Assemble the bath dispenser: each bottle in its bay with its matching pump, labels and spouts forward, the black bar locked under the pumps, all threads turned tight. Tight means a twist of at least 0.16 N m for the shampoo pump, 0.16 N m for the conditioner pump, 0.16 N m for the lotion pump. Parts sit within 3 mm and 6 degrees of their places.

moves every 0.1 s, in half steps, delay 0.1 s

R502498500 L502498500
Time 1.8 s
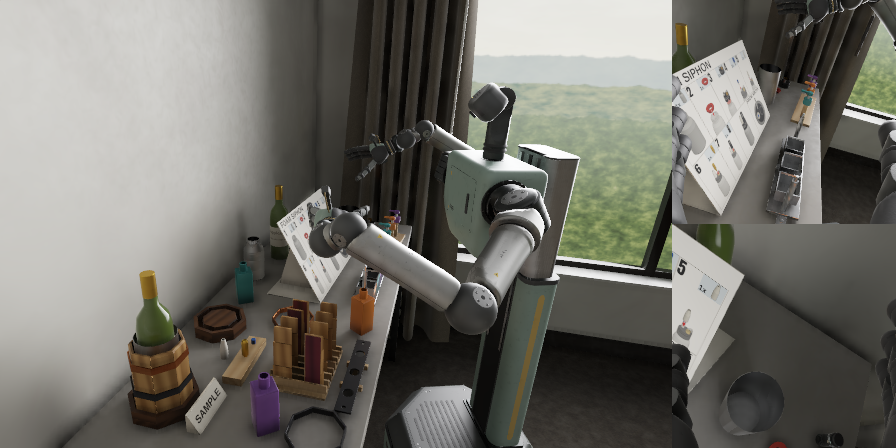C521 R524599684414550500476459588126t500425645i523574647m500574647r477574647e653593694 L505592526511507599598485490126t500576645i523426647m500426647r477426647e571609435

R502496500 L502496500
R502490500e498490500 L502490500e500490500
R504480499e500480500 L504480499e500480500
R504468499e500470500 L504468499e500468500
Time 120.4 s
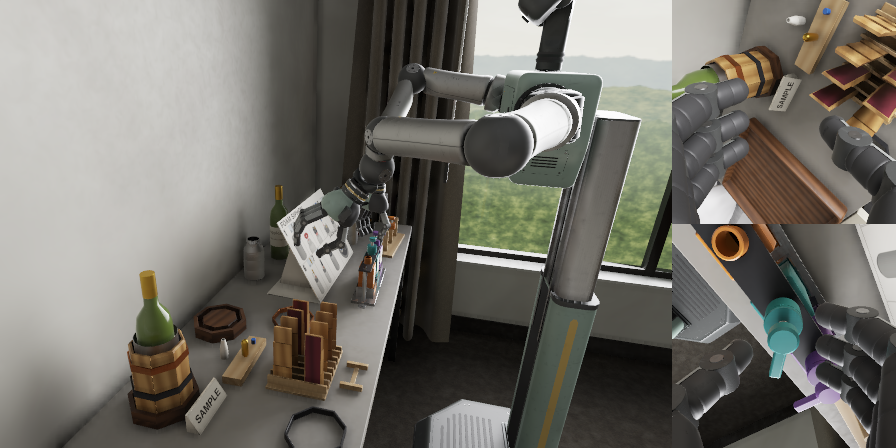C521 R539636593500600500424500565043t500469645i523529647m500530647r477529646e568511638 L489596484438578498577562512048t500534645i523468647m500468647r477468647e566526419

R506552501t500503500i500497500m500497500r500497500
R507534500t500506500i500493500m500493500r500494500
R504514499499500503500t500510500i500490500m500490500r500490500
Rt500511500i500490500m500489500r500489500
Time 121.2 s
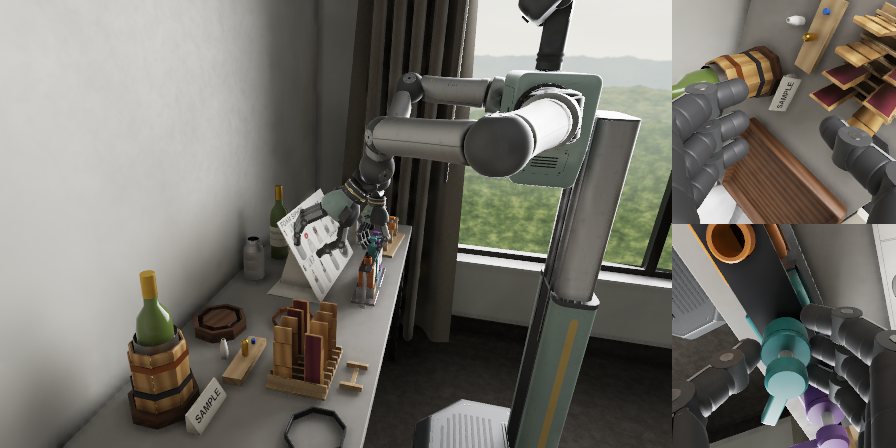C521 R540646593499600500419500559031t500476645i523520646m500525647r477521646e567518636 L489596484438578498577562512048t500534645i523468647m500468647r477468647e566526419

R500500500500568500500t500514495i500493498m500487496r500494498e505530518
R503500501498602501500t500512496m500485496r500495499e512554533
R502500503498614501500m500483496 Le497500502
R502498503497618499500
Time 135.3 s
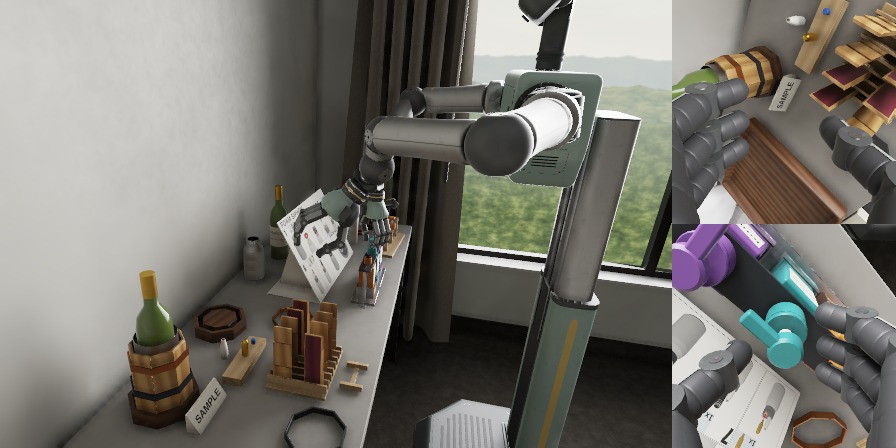C521 R538643593500600500557500418044t500469645i523529647m500530647r477529646e572531646 L489596484438578498577562512048t500534645i523468647m500468647r477468647e565526419

R501514504t500509500i500490500m500490500r500491500e494506492
R502504503t500511500i500489500m500489500r500489500e498504497
Rt500511500i500489500m500501500r500488500e500504500
Rt500500501i500495500r500495500
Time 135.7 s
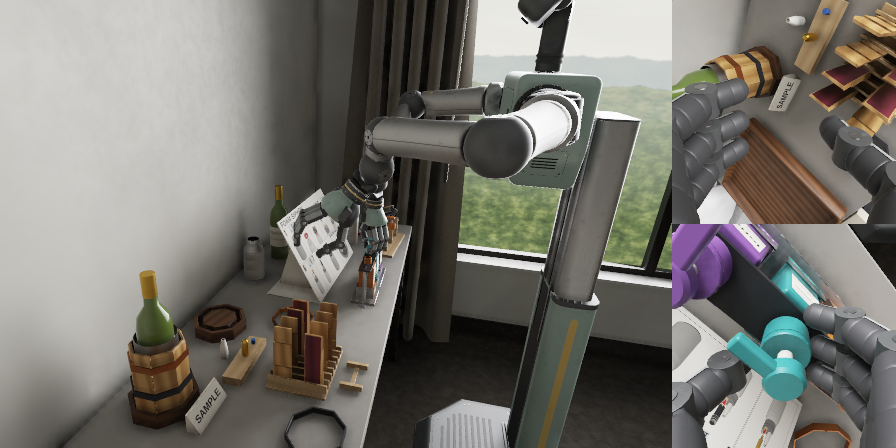C521 R538648594500600500558500418030t500476645i523520647m500524647r477521646e571532644 L489596484438578498577562512048t500534645i523468647m500468647r477468647e566526419

Rt500498500i500495500m500501499r500495500
Rt500505498i500498499m500493498r500499499
R503500501500520500500t500515495i500494498m500489498r500495498
R506500501500562500500t500523490i500491496m500485496r500491496
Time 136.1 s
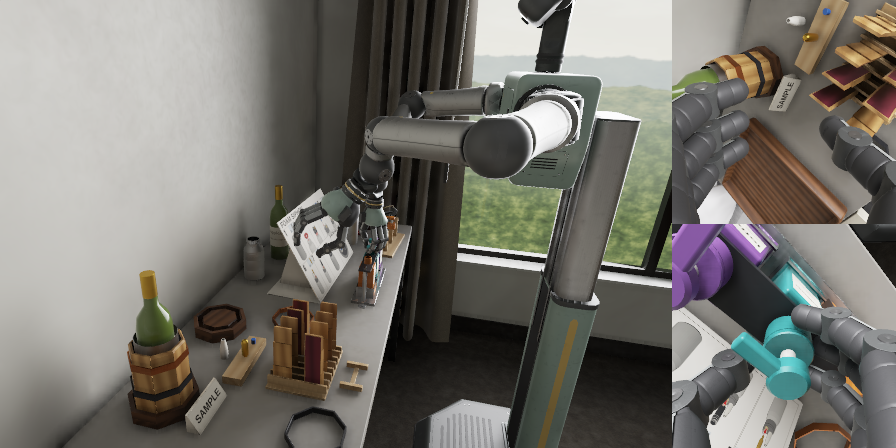C521 R538648594500600500558500418031t500477645i523514647m500526647r477514646e571533645 L489596484438578498577562512048t500534645i523468647m500468647r477468647e565526419

R507500503498596501500t500523490i500490496m500484496r500491497
R507500503499610503500m500481494r500493497e511528509
R507500503500610500500i500495498m500478494r500497499
R506500501500608500500m500476493
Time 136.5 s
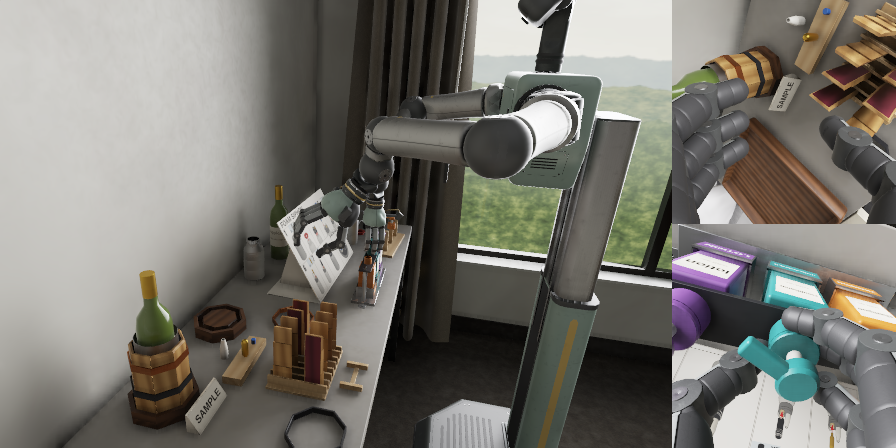C521 R539648594500600500500500400027t500483644i523508644m500528647r477507643e574538647 L489596484438578498577562512048t500534645i523468647m500468647r477468647e565526419

R504500499500600500500
R504500499500582500500
R504498499501562502500e504512499
R504498499501550502500
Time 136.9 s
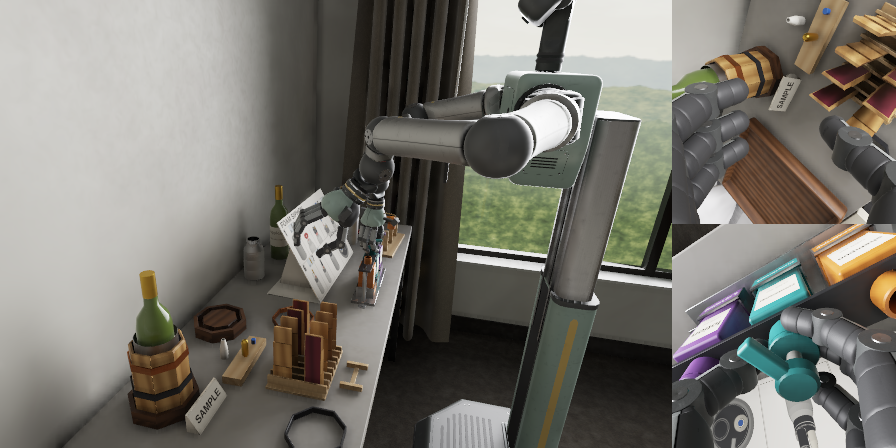C521 R539648594500600500434500424027t500483644i523507644m500528647r477507643e576544648 L489596484438578498577562512048t500534645i523468647m500468647r477468647e566526419

R503500501500542500500
R503500501500534500500i500498500r500499500
R503498501500526500500
hold
